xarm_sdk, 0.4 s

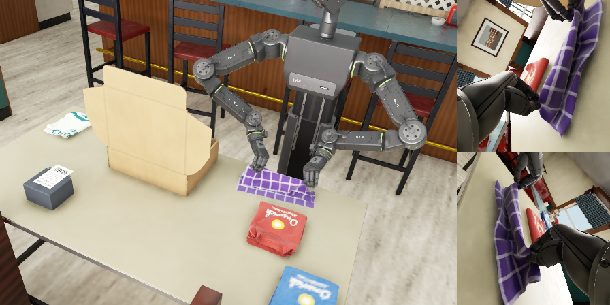R 427 -86 62, 40 0 -92, 55 80 24, 0, tips 12 35 105, 18 43 106, 3 41 105, -10 38 102, -24 40 92. L 412 119 61, 37 15 -91, -85 44 -27, 0, tips 11 -35 104, 18 -43 106, 3 -36 103, -10 -38 102, -23 -40 92. Base. Camera 1671 240 1031, -77 -28 -58, -40 91 9
right.set_servo_cartesian([427.0, -85.7, 62.1, 165.3, 18.8, 140.7])
right.set_gripper_position(0)
right.move_thumb(12.0, 34.5, 105.1)
right.move_index(17.7, 42.8, 105.6)
right.move_middle(3.1, 41.4, 105.3)
right.move_ring(-10.4, 37.9, 101.7)
right.move_little(-23.5, 39.9, 91.7)
left.set_servo_cartesian([412.0, 119.4, 60.6, -163.3, 17.3, -112.2])
left.set_gripper_position(0)
left.move_thumb(11.1, -35.4, 103.8)
left.move_index(18.0, -42.6, 105.6)
left.move_middle(3.3, -36.4, 102.9)
left.move_ring(-10.1, -37.9, 101.7)
left.move_little(-23.1, -39.5, 92.0)
base.move(0.0, 0.0, 0.0)

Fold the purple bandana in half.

right.set_servo_cartesian([405.7, -87.6, 64.3, 173.3, 9.8, 145.7])
right.move_thumb(15.8, 59.5, 93.2)
right.move_index(16.0, 27.2, 98.6)
right.move_middle(3.5, 34.6, 102.3)
right.move_ring(-10.4, 38.6, 102.1)
right.move_little(-23.4, 40.7, 91.7)
left.set_servo_cartesian([387.6, 116.4, 62.1, -171.9, 9.1, -120.3])
left.move_thumb(15.1, -56.4, 93.8)
left.move_index(15.5, -27.2, 98.1)
left.move_middle(3.8, -34.0, 101.6)
left.move_little(-23.1, -40.3, 91.9)
base.move(-0.1, 0.0, 0.0)
